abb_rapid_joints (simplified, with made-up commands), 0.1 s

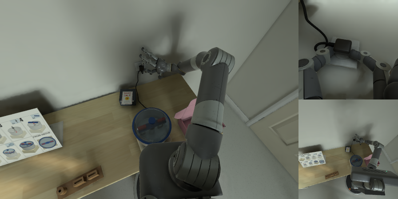R joints 26 70 22 77 -84 -82 56, 753 142 215, 27 96 -10, -6 12 99, 35, tips 0 -45 177, 30 123 158, 0 13 170, -30 125 157. Torso joints 885. Base. Head -4 57. Camera 9 151 901, 54 -4 -84, -7 -100 0
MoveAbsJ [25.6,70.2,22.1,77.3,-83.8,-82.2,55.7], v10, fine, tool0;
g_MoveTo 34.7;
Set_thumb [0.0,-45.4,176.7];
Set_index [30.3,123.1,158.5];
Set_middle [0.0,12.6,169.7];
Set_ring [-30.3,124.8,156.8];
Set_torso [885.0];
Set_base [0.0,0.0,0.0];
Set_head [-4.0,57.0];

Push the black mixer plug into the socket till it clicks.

MoveAbsJ [25.4,70.9,22.4,76.8,-83.7,-82.5,55.4], v30, fine, tool0;
g_MoveTo 19.3;
Set_thumb [0.0,-37.2,180.2];
Set_index [30.3,125.1,156.6];
Set_middle [0.0,-2.1,162.5];
Set_ring [-30.3,124.7,156.9];
Set_base [-0.1,0.0,0.0];
